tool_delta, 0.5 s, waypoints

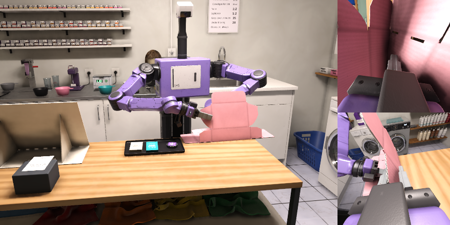R 199 400 1281, 94 32 7, 9 -5 -99, 28. L 271 509 1311, 9 52 -85, -5 85 52, 0. Base. Camera 1384, 0 28 96, 100 1 0

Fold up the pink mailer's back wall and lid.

R474443509491497469499 L498504506499500500500 B499500500
